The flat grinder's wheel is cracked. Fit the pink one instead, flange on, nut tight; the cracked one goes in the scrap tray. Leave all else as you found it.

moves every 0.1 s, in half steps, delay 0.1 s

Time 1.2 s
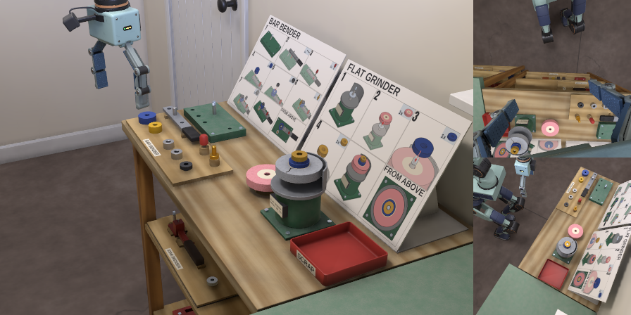C527 R440619555500600500433500575138e357559529

hold
B501498499
B502494495
B504489490
B506483484
B508478480
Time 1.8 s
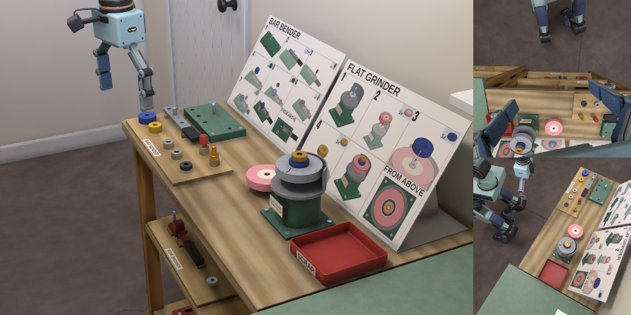C527 R445619550500600500436500576138e361559526

B509473476
B510470474
B512467471
B513465469
B512464468
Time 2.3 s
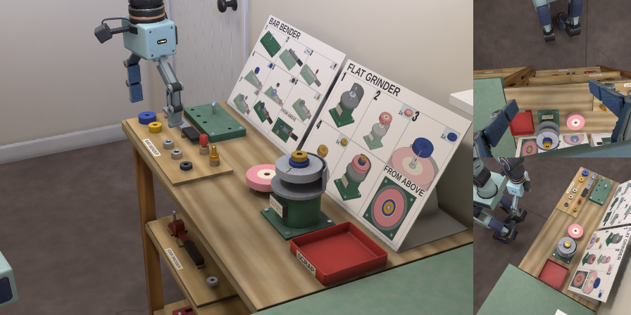C527 R462619532500600500443500582138e374559518

B512464467
B512466469
B511468471
B510470473
B509473476
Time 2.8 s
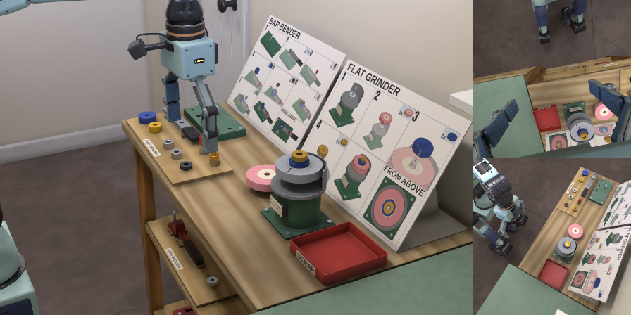C527 R481619505500600500454500589138e394559500

B508478481
B506483484
B504488489
B502494494
hold
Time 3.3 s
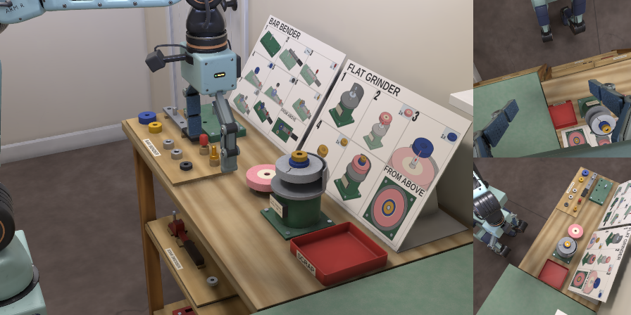C527 R488619493500600500459500591138e401559493

hold
hold
R501492498e500492500
R500480500e500480500
R500466500e500466500
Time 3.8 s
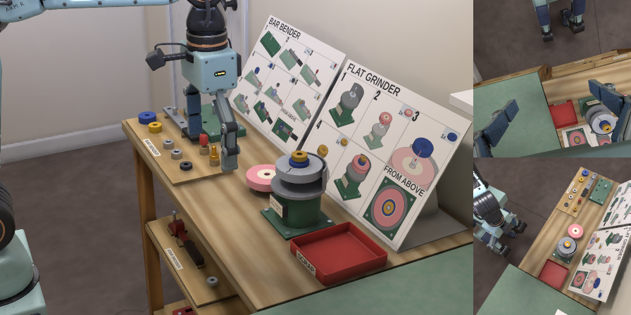C527 R488616493500600500459500591138e401557493

R500456500e502460501
R500448500e502458501
R500452500e502458501
R500458500e500458500
R500458500e500458500
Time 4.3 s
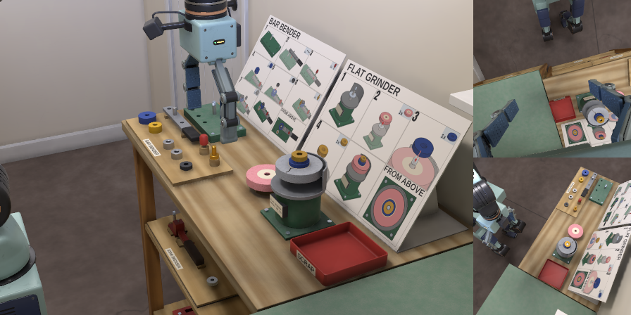C527 R488604493500600500459500591138e401545493

R500458500e500458500
R500460500e500460500
R500462500e500460500
R500464500e500460500
R500460500e500458500
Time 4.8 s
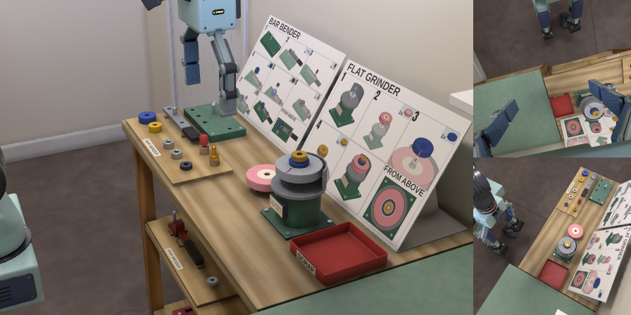C527 R488592493500600500459500591138e401534493

R500462500e500458500
R500472500e498458499
R500484500e498474499
hold
hold
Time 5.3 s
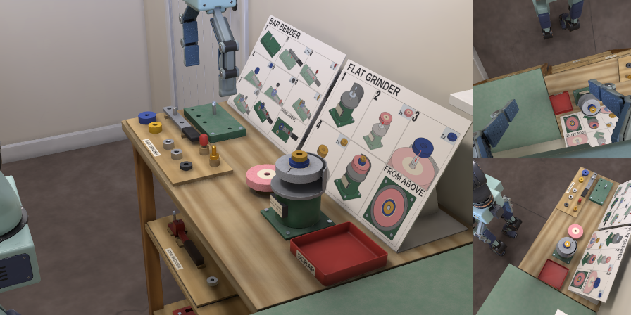C527 R488586493500600500459500591138e401526493

hold
hold
R501502503500504500492
R513516519500528500500
R527532539502554501481
R541548556502576501500
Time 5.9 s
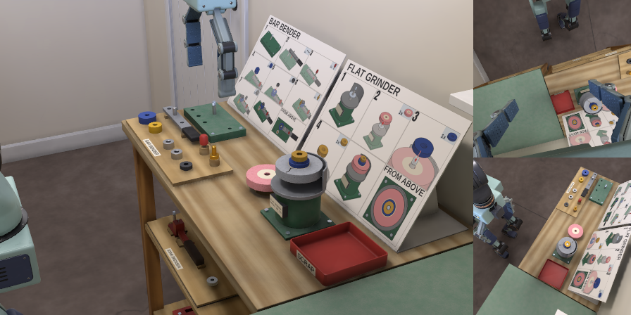C527 R490589496500600500473500596138e403527495

R546556564500592500470
R547558568500598500500
R548558571500598500473
R549558569501598498500
R549558567501598498489
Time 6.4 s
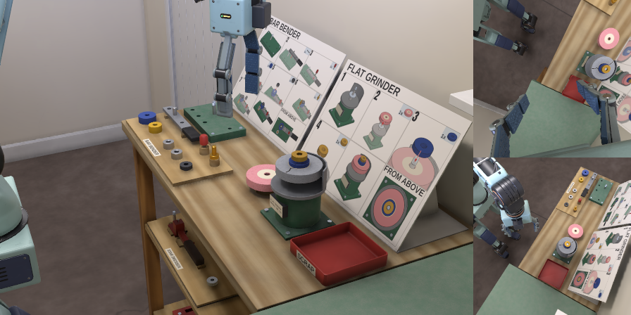C527 R502604514499600500557501582096e417531504

R549558569501600498500
R550560571501600498483
R549560569501600498500
R547558566503600499483
R549560569503598499500
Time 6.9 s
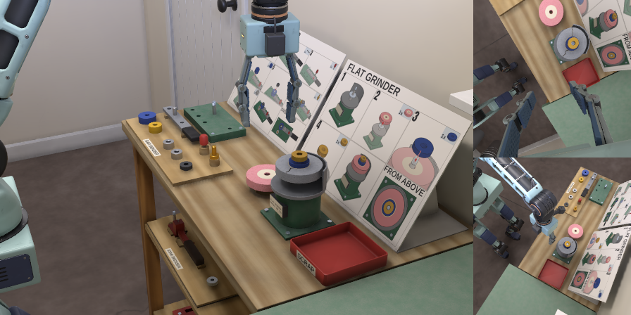C527 R516620533499600500600501501072e432542519

R551562570501598498489
R549564569500594500500
R547566566501590498500
R537556552501568498500
R526538536501546498500
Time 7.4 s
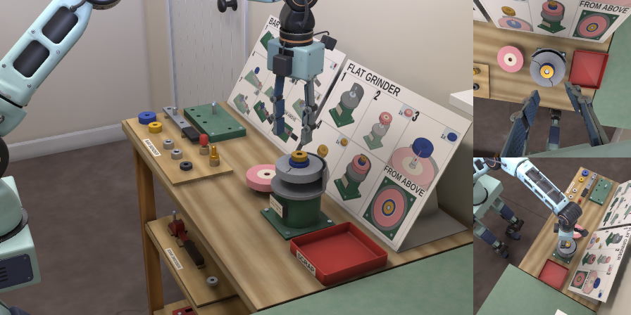C527 R529638552499600500565500424057e445560533

R513520517501524498500
hold
hold
R500498500
R500502500500502500500
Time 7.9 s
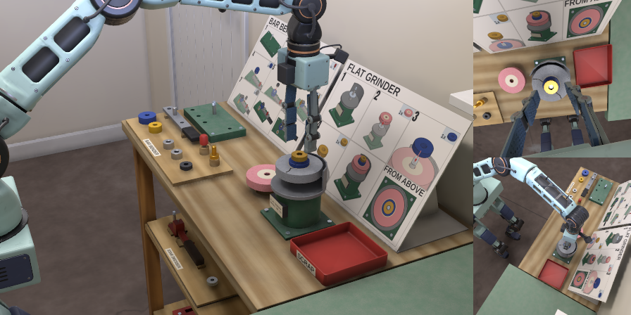C527 R531642555500600500553500415057e446563534

R500518500500510500500
R499534502500520500500
R499540504500522500500
R499534502500518500500
R500520500500512500500
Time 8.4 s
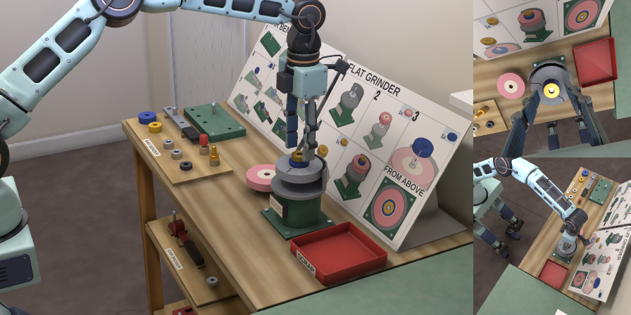C527 R531649555500600500541500409057e446565536

hold
hold
hold
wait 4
R501500498500500500465
hold
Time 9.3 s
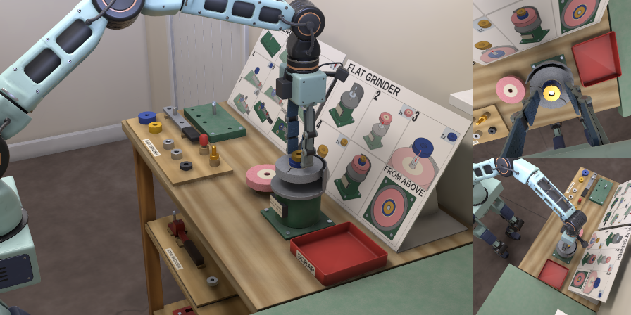C527 R531650555500600500537500407057e447565536

hold
hold
hold
hold
hold
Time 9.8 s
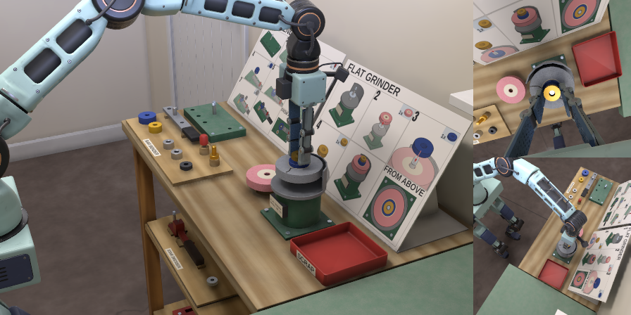C527 R531650556500600500537500407032e447565536

hold
R501500498500484500500
R501500498500454500500
R501500498501424498500
R501498498501402498500
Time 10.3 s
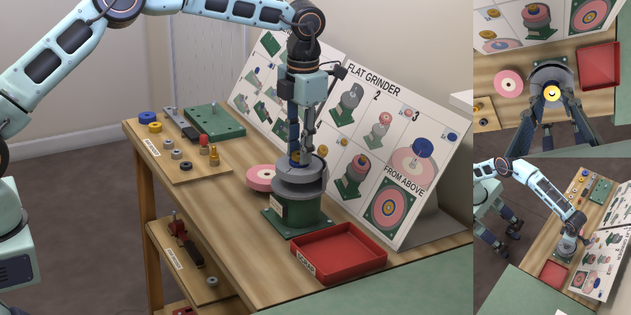C527 R531650555500600500557500418032e447565536

R501498498500392500500
R501498498500390500500
R501498498501390498500
R501498498501392498500
R501498498501392498500
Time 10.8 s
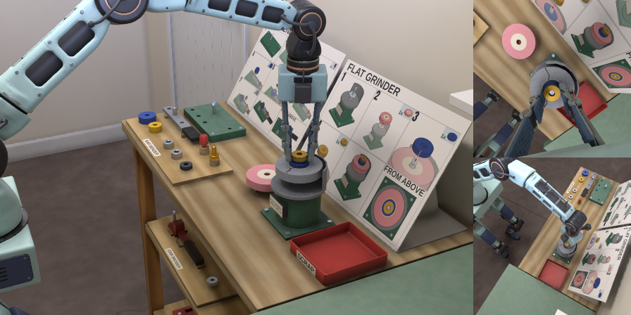C527 R531650555500600500599500516032e449562529

R501498498500390500500
R501498498500392500500
R501498498501390498500
R501498498501390498500
R501498498500392500500
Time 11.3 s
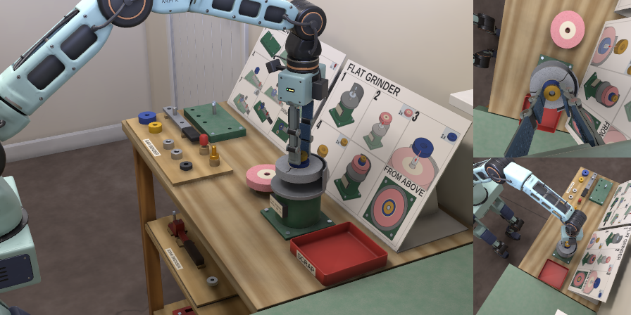C527 R531650555500600500537500593032e451561524

R501498498500388500500
R499498497500390500500
R499498497500392500500
R499498497500392500500
R499498497500390500500
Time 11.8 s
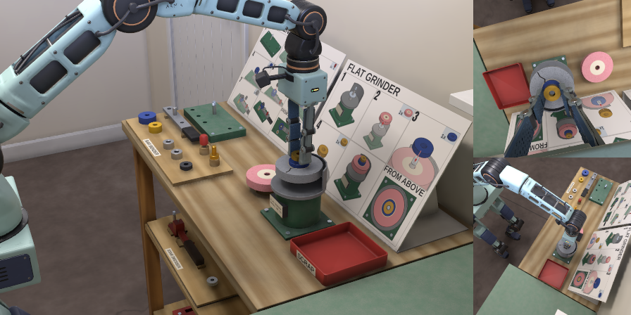C527 R531650556500600500438500578032e453561519

R499498497500390500500
R499498497500392500500
R499498497500390500500
R501498498500392500500
R501498498502392501500
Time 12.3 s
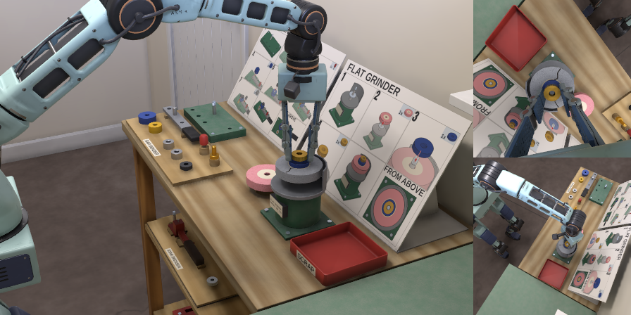C527 R531650556500600500401500485032e456562514

R501498498503390499500
R501498498501390498500
R501496498501390498500
R501496498501392498500
R501496498501390498500
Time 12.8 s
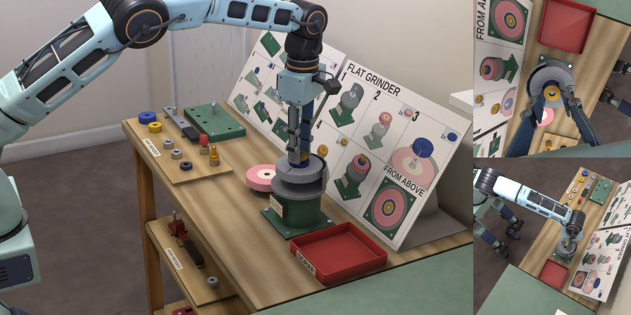C527 R531650556500600500462500407032e459563508

R501496498501390498500
R501496498501398498500
R501496498500416500500
R501496498502440501500
R501496498502474501500
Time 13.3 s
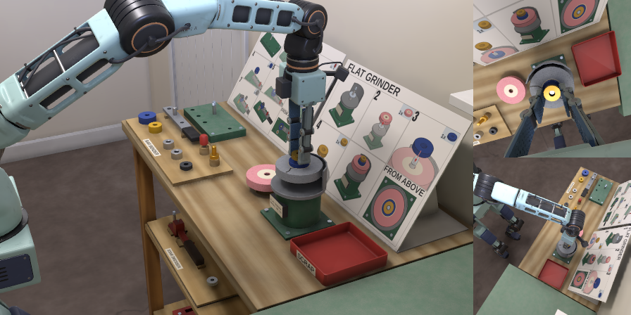C527 R531650555500600500545500410032e461565504

hold
hold
R501496498500502500512
hold
hold
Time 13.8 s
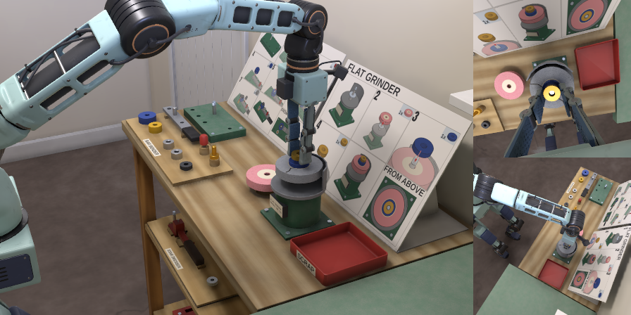C527 R531650555500600500547500412042e461565504

hold
R499502502500504500500
R499502502500528500500
R499500502500556500500
R497500501500582500500
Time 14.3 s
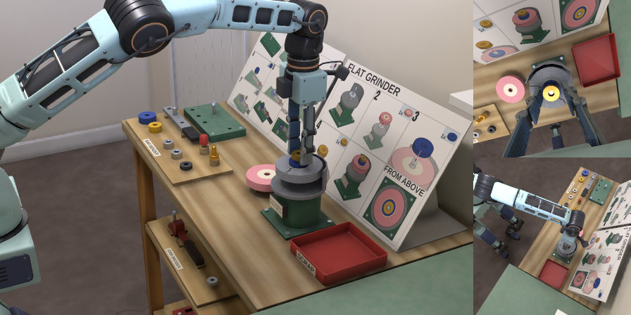C527 R531649555500600500527500404044e460565505

R500502500500596500500
R501500498500600500500
R500500500500602500500
R500500500499604502500
R500500500499602502500
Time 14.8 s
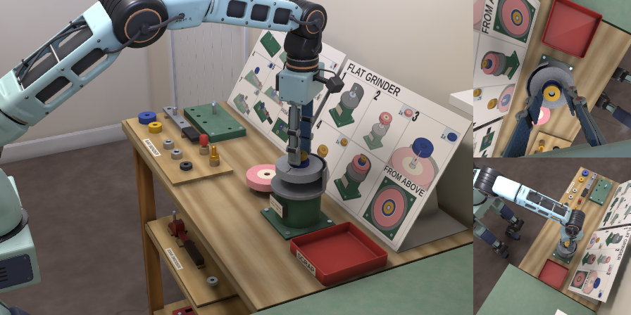C527 R531650555500600500437500423044e458563510

R500500500500602500500
R500500500500604500500
R500500500500602500500
R500500500500602500500
R500500500500604500500
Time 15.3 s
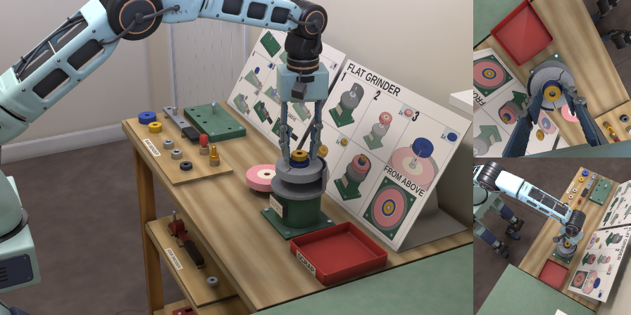C527 R531650555500600500400500509044e455561515

R500500500499604502500
R500500500499604502500
R500500500500602500500
R500500500500602500500
R500500500500602500500
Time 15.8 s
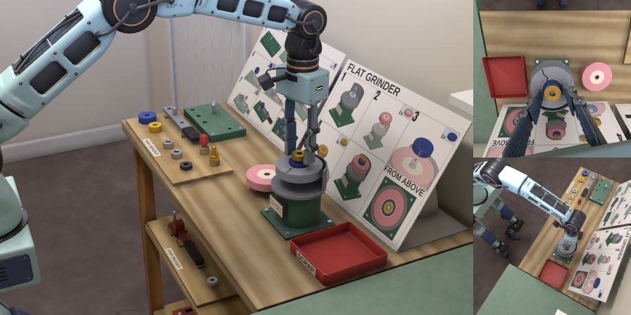C527 R531650555500600500453500588044e453561520

R500500500499602502500
R500500500499602502500
R501502498500602500500
R500502500500604500500
R500500500500602500500
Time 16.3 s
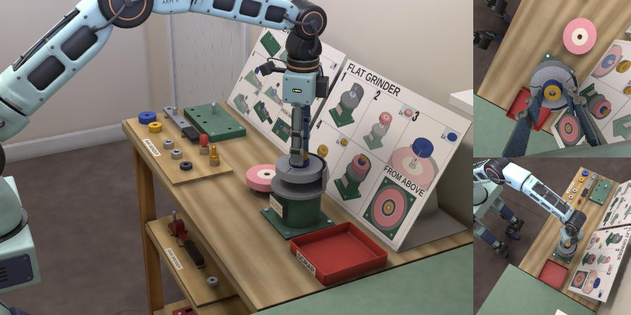C527 R531650555500600500548500588044e451561525

R500500500500602500500
R500500500500602500500
R500500500499602502500
R500500500499604502500
R500500500500602500500
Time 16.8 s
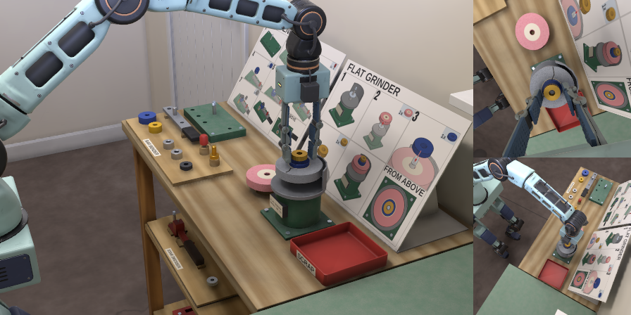C527 R531650555500600500600500509044e449562530

R500500500500602500500
R500500500500602500500
R500500500499602502500
R497500501499600502500
R500500500500588500500
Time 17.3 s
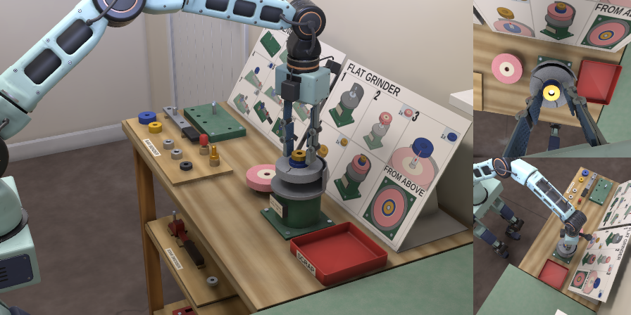C527 R531650555499600500564501423044e447564535

R500500500500570500500
R501500498498540499500
hold
hold
hold
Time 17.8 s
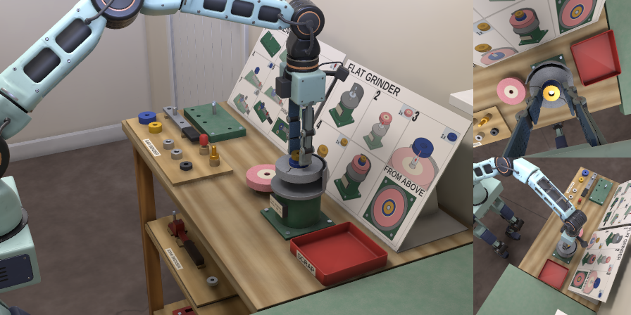C527 R531650555500600500535500406044e446565537

R500500500500500500478
hold
hold
hold
hold
hold
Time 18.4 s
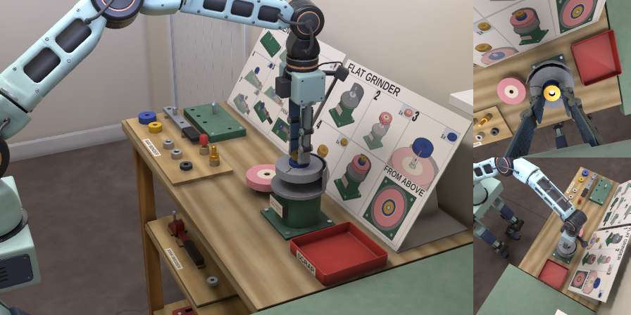C527 R531650555500600500535500406032e446565537

R501500498500484500500
R501500498500454500500
R501500498500426500500
R501500498500404500500
R501500498500394500500
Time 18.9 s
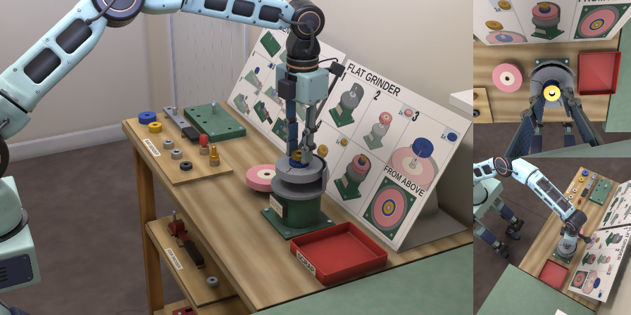C527 R531650555500600500577500436032e447564534

R501500498500392500500
R501500498500390500500
R501500498500388500500
R501500498502392501500
R501500498502390501500
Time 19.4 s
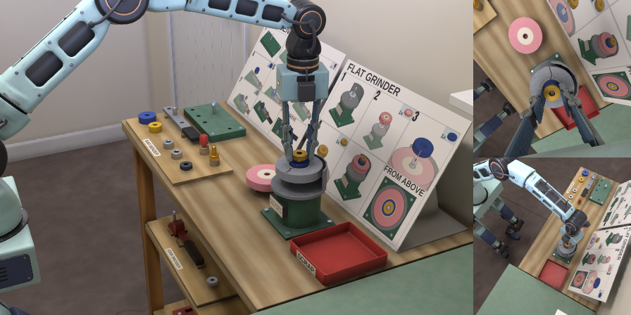C527 R531649555500600500595500533032e449562529

R501500498501388498500
R501500498501392498500
R501500498500390500500
R499500497500392500500
R499500497502392501500
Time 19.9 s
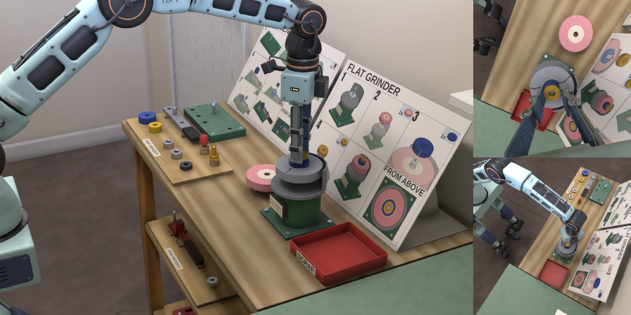C527 R531649556500600500518500598032e451561523

R499500497500392500500
R499500497500390500500
R499500497500390500500
R499500497500392500500
R499500497500390500500
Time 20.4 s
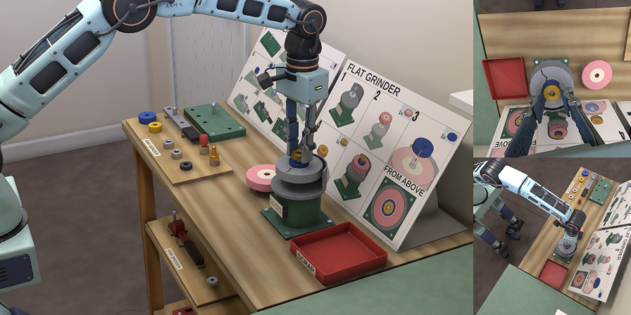C527 R531649556500600500432500573032e453561519

R499500497500390500500
R501500498500392500500
R501500498500392500500
R501500498501390498500
R501500498501390498500
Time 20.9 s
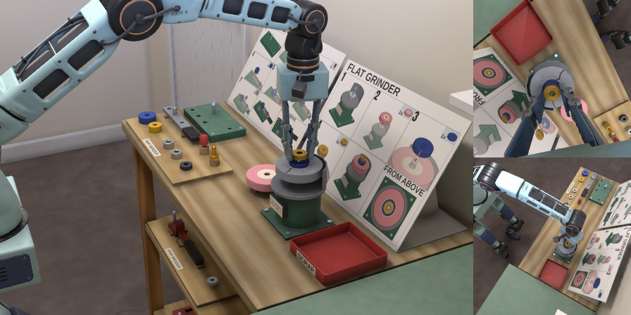C527 R531649556500600500405500469032e456562513

R501500498501388498500
R501500498501390498500
R501500498501392498500
R501500498501390498500
R501500498501390498500
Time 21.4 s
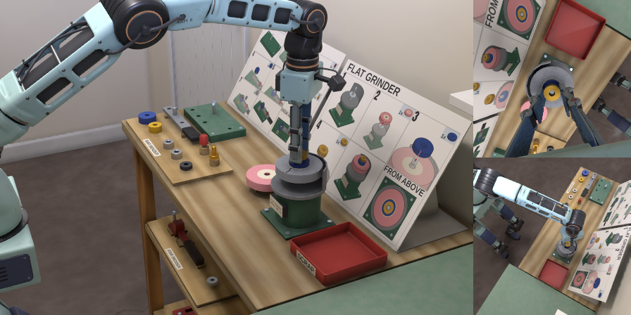C527 R531649556500600500480500402032e459563508

R501500498502400501500
R501500498502416501500
R501500498500440500500
R501500498500472500500
hold
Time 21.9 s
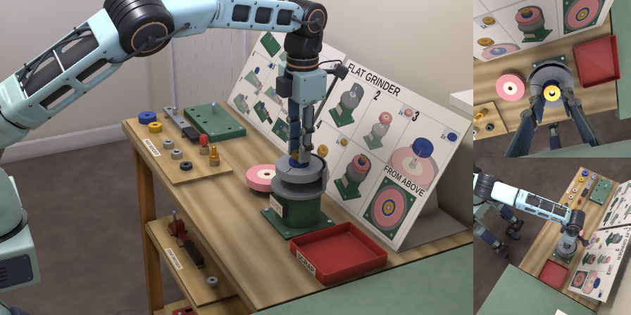C527 R531649555500600500545500411032e461565505

hold
R501500498500502500512
hold
hold
hold
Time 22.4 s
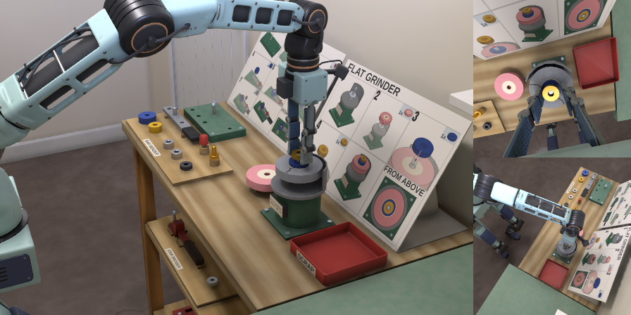C527 R531649555500600500545500410044e461565505

R499500502502506501500
R499500502502530501500
R500500500500560500500
R499500502500586500500
R500500500499602502500
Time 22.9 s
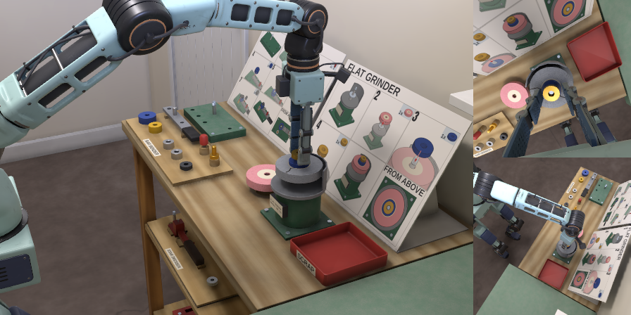C527 R531649555500600500504500400044e459564506

R500500500499608502500
R500500500500610500500
R499500502500608500500
R500500500499610502500
R500500500499610502500
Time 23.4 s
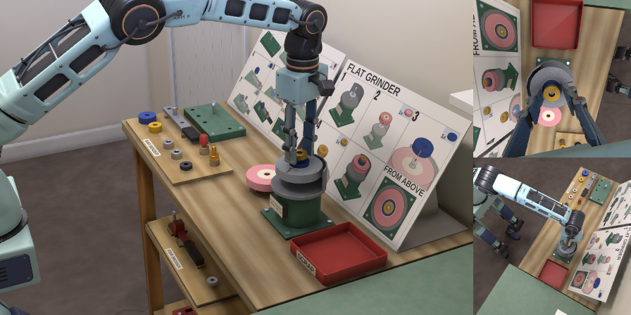C527 R531649555500600501416500446044e457562511

R500498500498608499500
R500498500498610499500
R500500500499610502500
R500502500501608503500
R500502500500608500500
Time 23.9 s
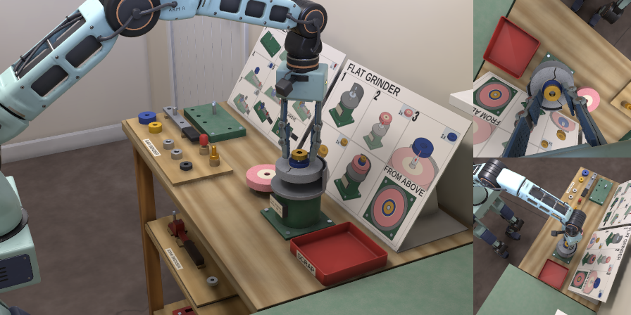C527 R531649555499600500411499545044e454561517

R500500500500610500500
R500500500500610500500
R501500498499610502500
R500500500499608502500
R500500500500610500500
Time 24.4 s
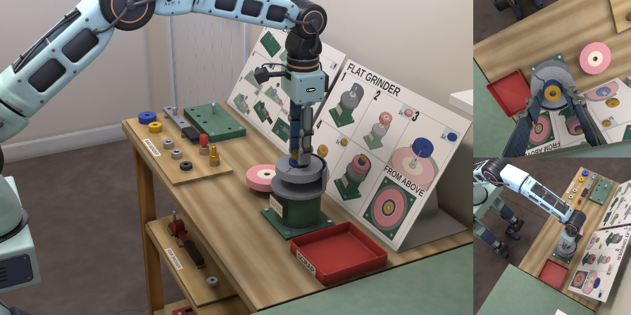C527 R531649555500600500493500600044e452561522

R500500500500612500500
R500500500500610500500
R500500500499608502500
R500500500499608502500
R500500500500610500500
